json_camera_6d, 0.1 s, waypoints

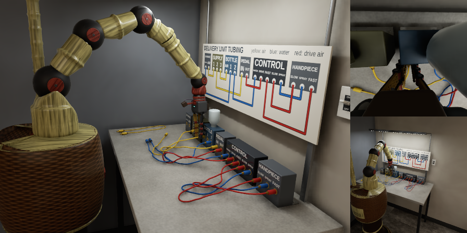R 125 95 1421, 2 99 17, 33 15 -93, 14. Base. Camera 516, 2 -97 -26
{"arm": {"position": [0.125, 0.095, 1.421], "rotation": [0.943, -0.079, 0.323, 0.332, 0.153, -0.931], "gripper": 0.014}, "base": [0.000, 0.000, 0.000]}

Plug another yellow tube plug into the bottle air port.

{"arm": {"position": [0.119, 0.076, 1.417], "rotation": [0.945, -0.073, 0.318, 0.325, 0.152, -0.933], "gripper": 0.024}, "base": [0.000, 0.000, 0.001]}
